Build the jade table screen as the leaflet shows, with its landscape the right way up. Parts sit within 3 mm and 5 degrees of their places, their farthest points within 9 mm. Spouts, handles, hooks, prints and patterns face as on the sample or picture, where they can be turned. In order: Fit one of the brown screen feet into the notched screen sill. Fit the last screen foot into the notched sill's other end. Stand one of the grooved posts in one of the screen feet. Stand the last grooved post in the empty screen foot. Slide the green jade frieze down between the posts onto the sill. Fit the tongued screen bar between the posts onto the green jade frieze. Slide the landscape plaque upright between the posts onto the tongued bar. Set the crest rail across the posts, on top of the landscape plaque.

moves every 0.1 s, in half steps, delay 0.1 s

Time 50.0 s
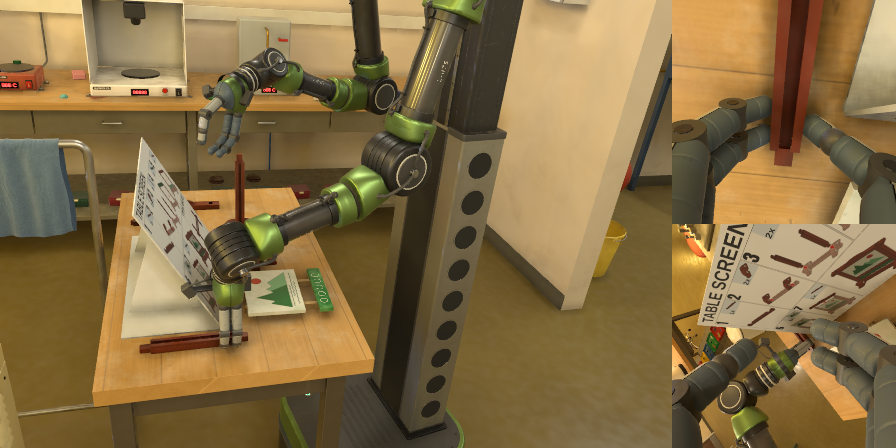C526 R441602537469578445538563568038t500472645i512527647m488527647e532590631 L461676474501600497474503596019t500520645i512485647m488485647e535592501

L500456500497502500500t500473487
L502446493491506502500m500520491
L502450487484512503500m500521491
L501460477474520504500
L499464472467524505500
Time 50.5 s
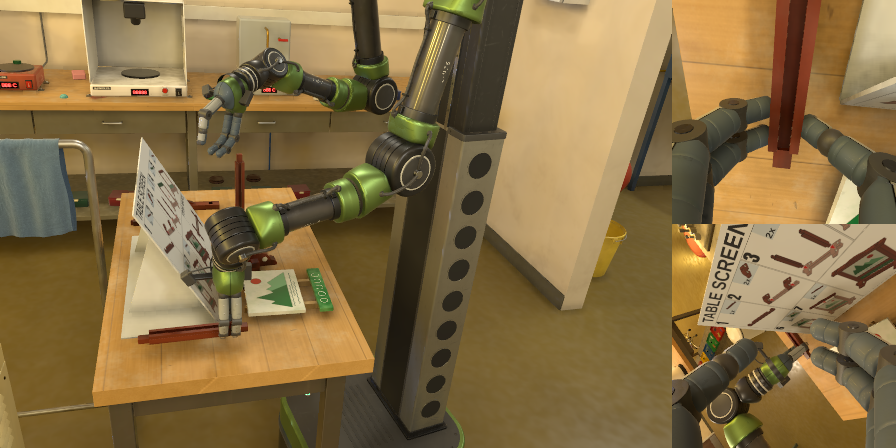C526 R441602537469578445538563568038t500472645i512527647m488527647e532590631 L461669473500600493476507597016t500518644i512485646m488485646e538592503

L498470467463528504500
L496470469460528503500
L492470470459528502500
L490470471459526502500
L487468474459524502500
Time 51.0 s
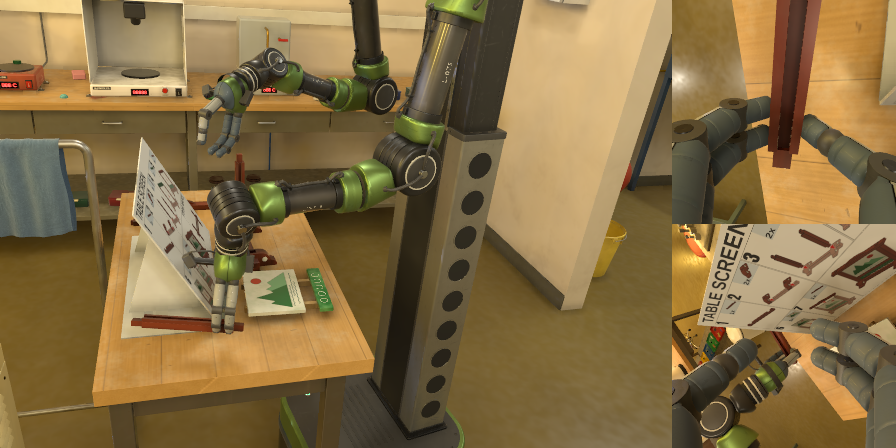C526 R441602537469578445538563568038t500472645i512527647m488527647e532590631 L460663466493594467495532595016t500518644i512485646m488485646e541593506

L484466476457522501500
L483466481457522501500
L482464483456520499500
L484464488456518499500
L484460488455516500500
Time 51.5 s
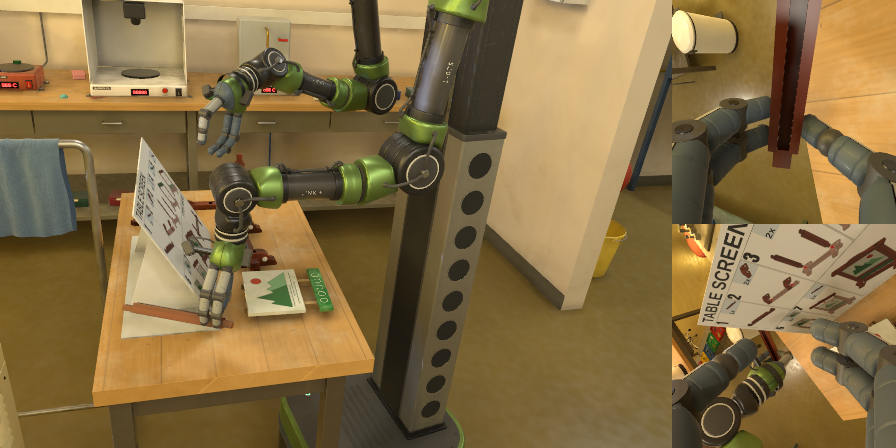C526 R441602537469578445538563568038t500472645i512527647m488527647e532590631 L456656460485580442510560580016t500518644i512485646m488485646e543594509

L485460492453516499500
L486458494452514500500
L487456498452512500500
L489454499453510502500
L489452502453508502500
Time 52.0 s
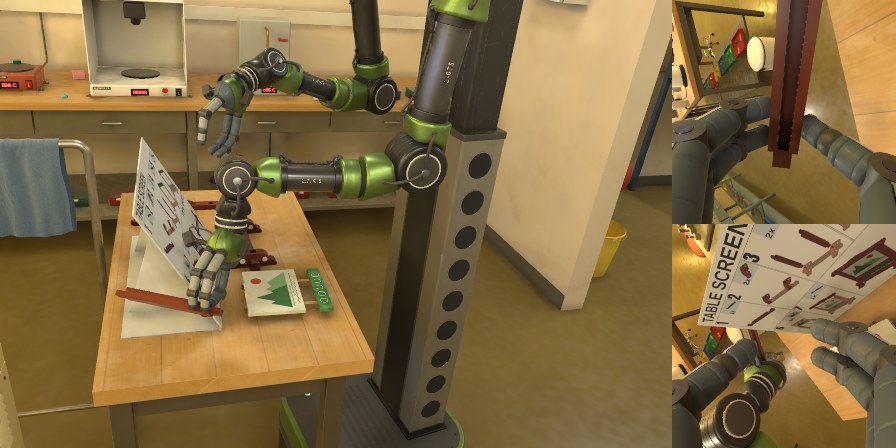C526 R441602537469578445538563568038t500472645i512527647m488527647e532590631 L453647457478556420518583553016t500518644i512485646m488485646e546594511

L488452505453506502500
L490450507452504503500
L493448507452502503500
L494446508452498503500
L497444508452494503500
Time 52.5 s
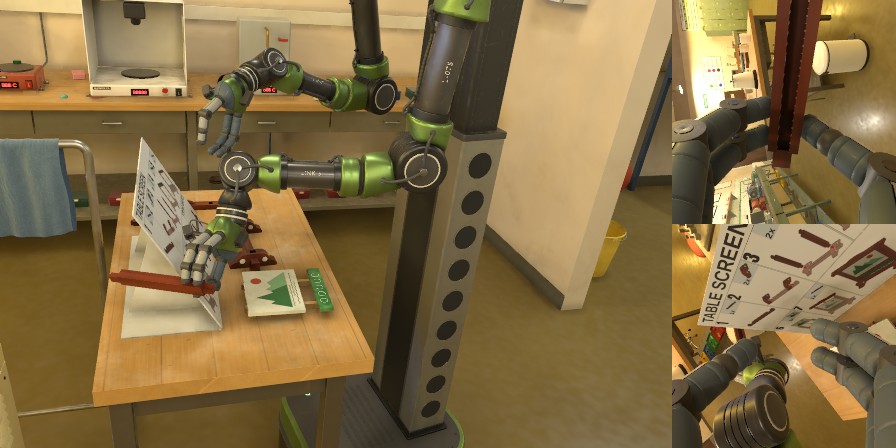C526 R441602537469578445538563568038t500472645i512527647m488527647e532590631 L450636458474526407519596521016t500518644i512485646m488485646e547594513

L497440508452492506500
L498438510453490507500
L501436510454490512500
L502434511454492514500
L504432513455496519500
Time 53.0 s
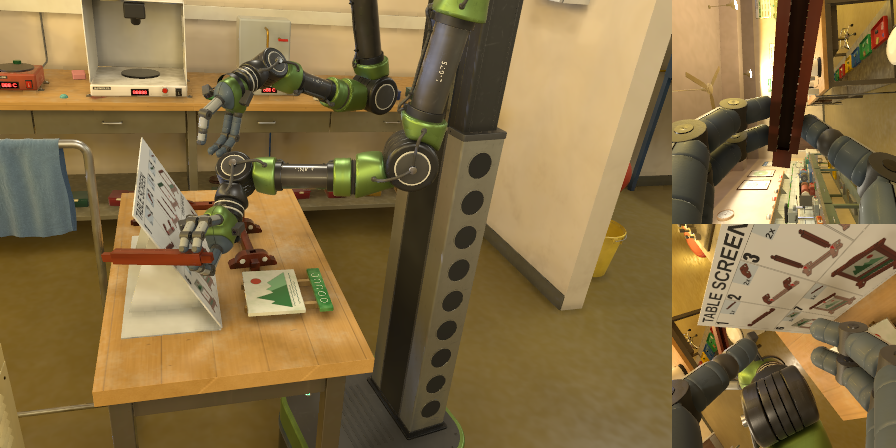C526 R441602537469578445538563568038t500472645i512527647m488527647e532590631 L449622459479491403515598488016t500518644i512485646m488485646e543594513

L505430517458500522500t500475488m500521490
L506436527462506526500
L508444541465512526500
L512464567469520528500
L513482593473526527500
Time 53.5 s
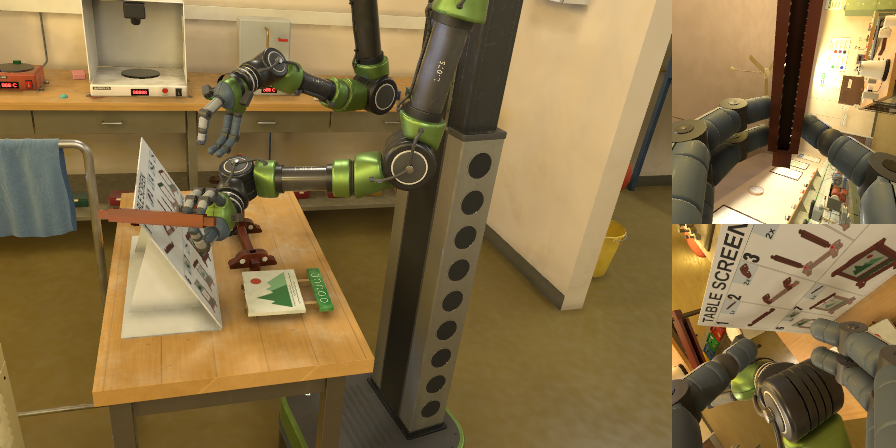C526 R441602537469578445538563568038t500472645i512527647m488527647e532590631 L450608464483459410499591459016t500518644i512485646m488485646e543594514

L518504613477528526500
L522518623480530523500
L526530627485530522500
L528536628488532519500
L531540628488532519500
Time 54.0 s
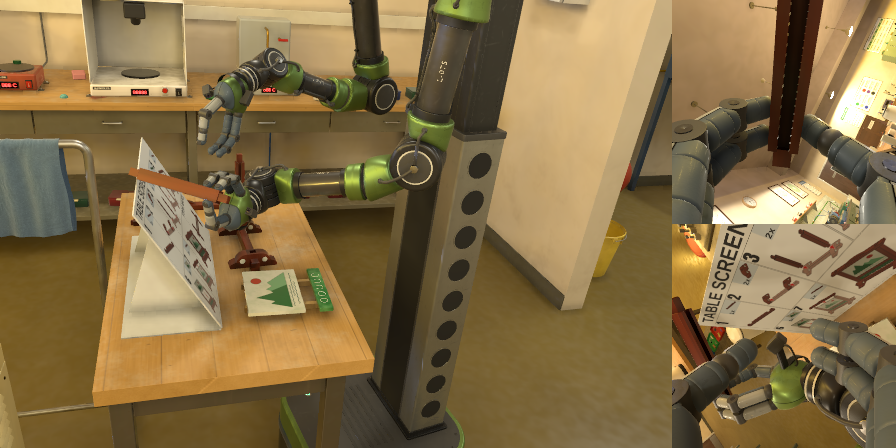C526 R441602537469578445538563568038t500472645i512527647m488527647e532590631 L453608487475442423473581448016t500518644i512485646m488485646e548594515

L530540623489532518500
L526536613489530518500
L519528596492526515500
L514518563494518511500
hold
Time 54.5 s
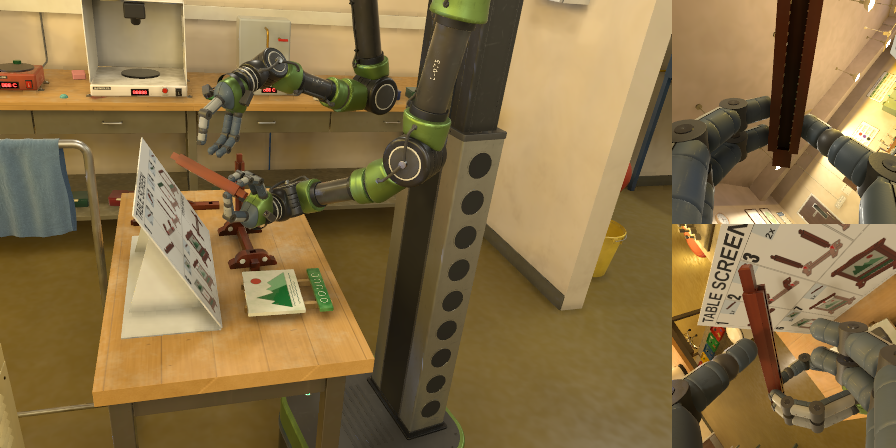C526 R441602537469578445538563568038t500472645i512527647m488527647e532590631 L458615513467432434451572450016t500518644i512485646m488485646e546594519

hold
hold
hold
hold
Rt500504500i500496500m500497500 L501498501
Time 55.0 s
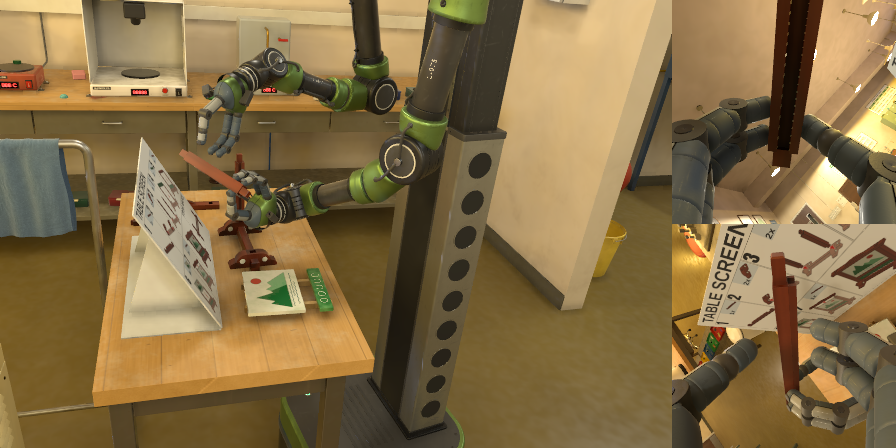C526 R441602537469578445538563568038t500472645i512527647m488527647e532590631 L459617517466431437448570451016t500518644i512485646m488485646e545594520

R503500500t500505499i500496499m500495499
R500508497501500499500t500503500i500497500m500497500
R498518491t500506499i500495499m500494499
R494528484503502497500t500500501i500500501m500501500
R490536480504502499500i500501500m500501500
R488536478
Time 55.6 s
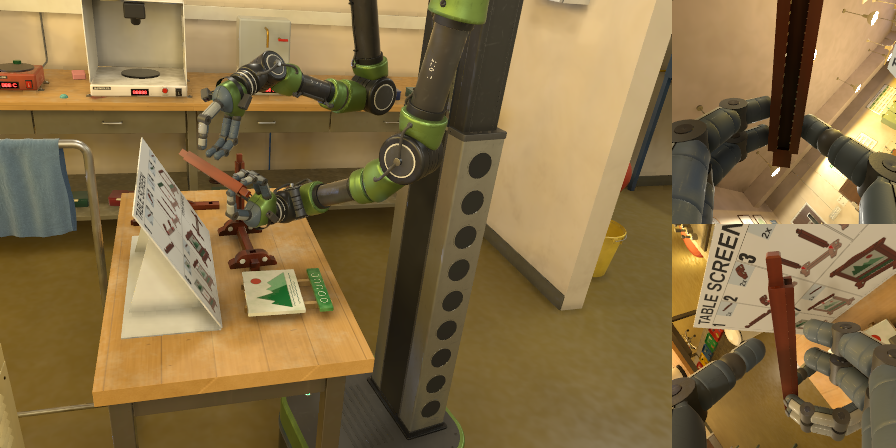C526 R441604536469578446539562568027t500478645i512522646m488522646e531591631 L459617517466431437448570451016t500518644i512485646m488485646e545594520

R490534480
R494520484t500499500
R499510493
hold
hold
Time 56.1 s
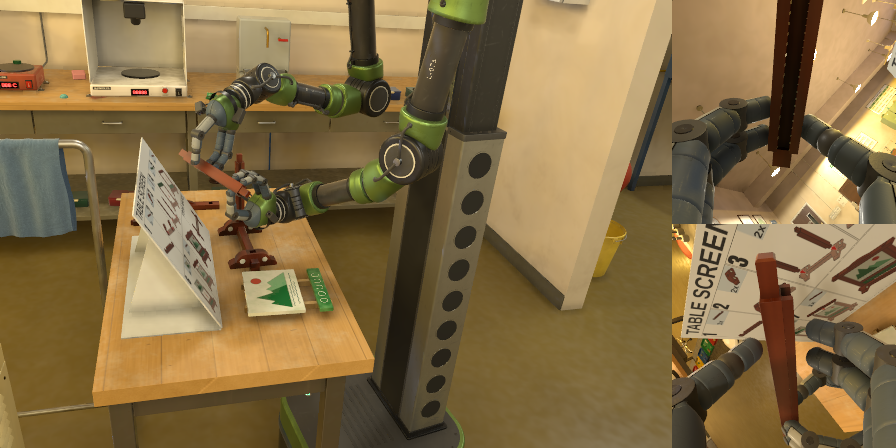C526 R438610532469579447539561569031t500476646i512524646m488523647e528592629 L459617517466431437448570451016t500518644i512485646m488485646e545594520

hold
Rt500505499i500496500m500496500
Rt500506499m500495500
Rt500506500i500496500m500495500 Lt500476489i500522490m500522489
Rt500504500i500496500m500495500
Rt500504500i500496500m500495500
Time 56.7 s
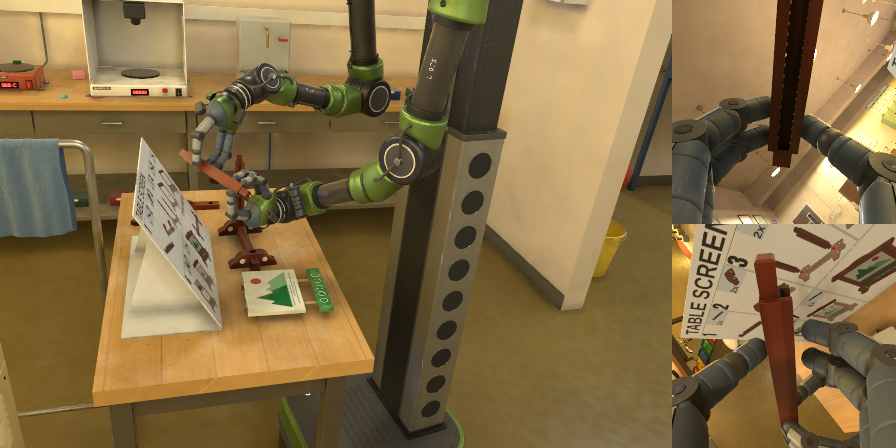C526 R438611533469579447539561569022t500480645i512520646m488519647e528592629 L459617517466431437448570451016t500518644i512485646m488485646e545594520

Rt500505500i500496500m500495500
Rt500505500i500496500m500495500
Rt500499500i500496500m500499500
Rt500501499i500500501m500498499
Rt500513495i500493497m500490496
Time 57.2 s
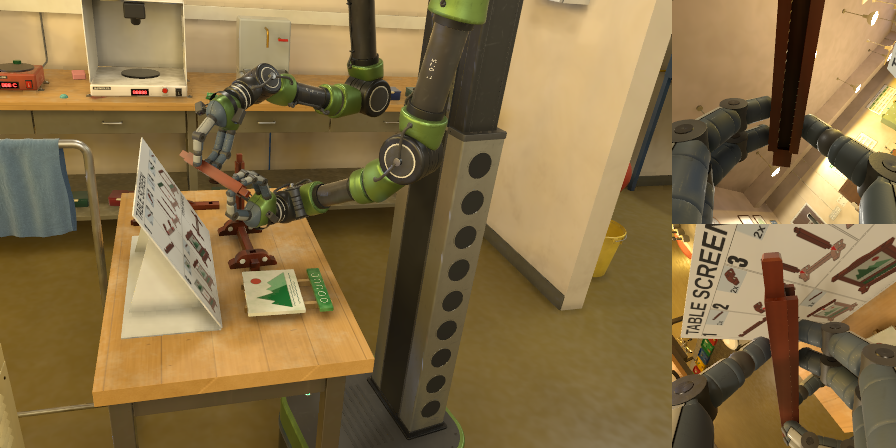C526 R438611533469579447539561569016t500483646i512515647m488515647e528592629 L459617517466431437448570451016t500518644i512485646m488485646e545594520

Rt500524489i500485494m500483493
Rt500530484i500479490m500477489
Rt500528484i500479490
Rt500527485m500477489
hold
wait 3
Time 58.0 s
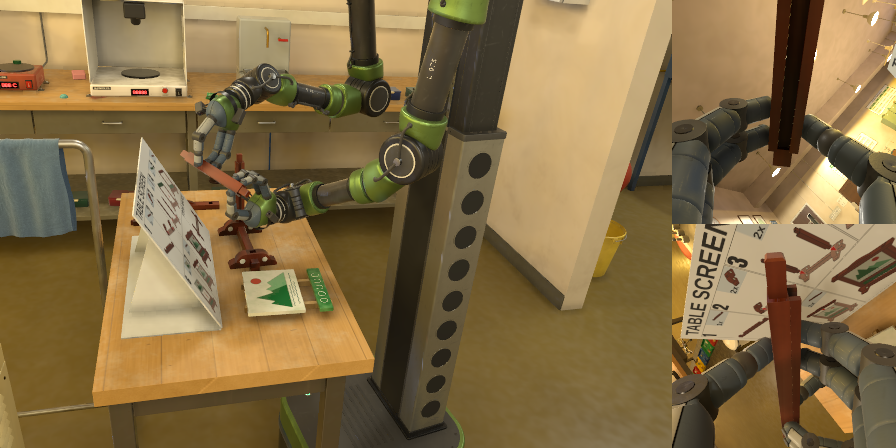C526 R438611533469579448539561569011t500487645i512515646m488514647e528592629 L459617517466430437448570451016t500518644i512485646m488485646e545594520

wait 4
R504498499
hold
hold
hold
R503498500499500499500 Lt500487496i500511496m500512496
L501498501t500499500i500501500m500501500
Lt500501500i500499500m500499500
L503502503t500502500i500497500m500497500
L508514515t500503499i500497499m500497499
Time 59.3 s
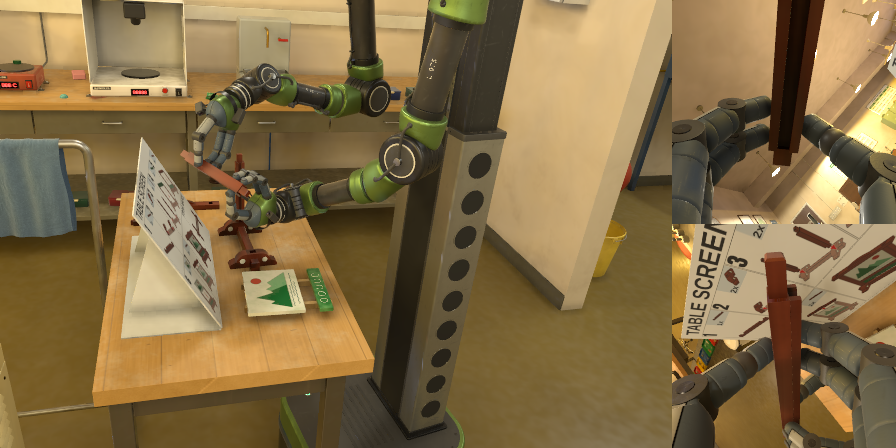C526 R438611532469579447540561568011t500487644i512515646m488514647e528592629 L459617517466430437448570451020t500520645i512484646m488483647e545594520

L517530528t500508500i500490500m500490500
Rt500526486m500476488 L525538540499500499500t500508501i500487500m500488500
L530536546496502496500i500491500m500490500
L534516544489504488500i500496500m500496500
L537494542483508481500
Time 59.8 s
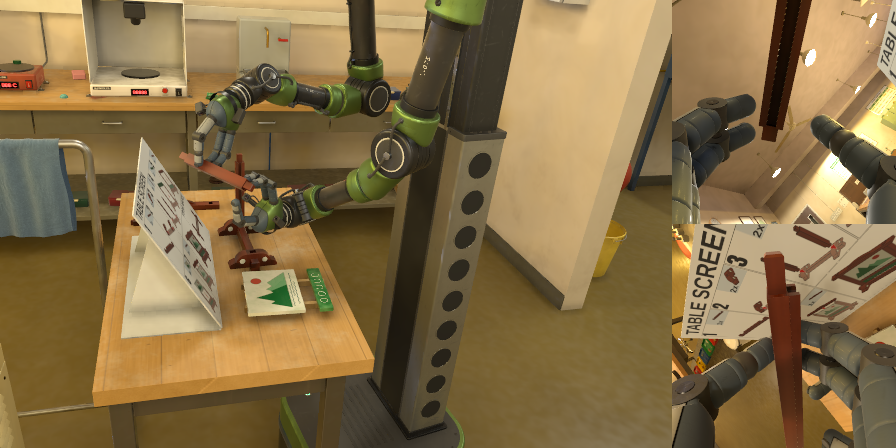C526 R439611533469579447540561568010t500487644i512515646m488514646e528592629 L462623524464430438449570451040t500529645i512471646m488471646e541593524

L538474533476512476500t500501500
L535458527472514472500
L531450520469514471500
R504500502501500501500 L525444516468514470500
R508504506504498510500 L516442509468516470500
